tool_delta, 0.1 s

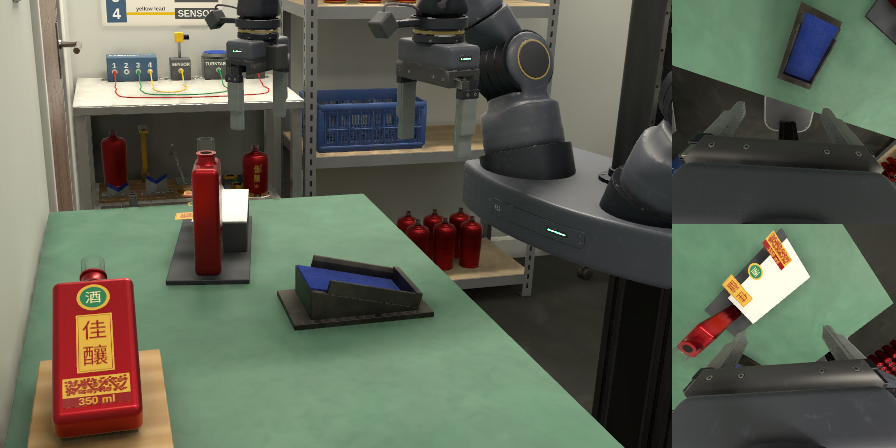R -118 263 1321, 0 100 0, 48 0 88, 110. L 126 233 1040, 0 100 0, -49 0 87, 110. Base. Camera 1291, 1 32 95, 100 -2 0

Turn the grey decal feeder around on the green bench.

R517488518500500519500 L500500500 B500500500
